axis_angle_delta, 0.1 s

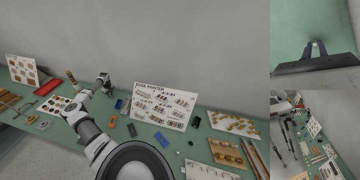R 820 240 28, 0 -1 -100, 80 -59 1, 24. Base. Head 0 46. Camera 251 0 688, 70 0 -72, 0 -100 0

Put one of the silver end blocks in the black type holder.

position: 0.0 0.0 0.0; gripper: 0.0
base: 0.0 0.0 0.0
